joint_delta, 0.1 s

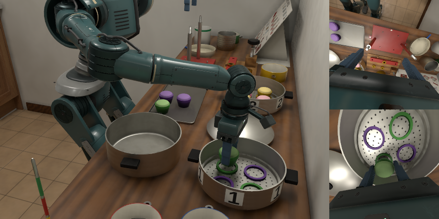R joints 85 47 -95 68 -90 80 31, 557 -349 52, -1 0 -100, -16 -99 0, 51. L joints -8 115 38 130 -53 94 -128, 282 281 298, 0 0 -100, 0 100 0, 110. Torso joints 380. Base. Camera 601 -1021 552, -27 83 -49, 95 32 0

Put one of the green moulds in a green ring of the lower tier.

R482494497492495481493498 B500500500
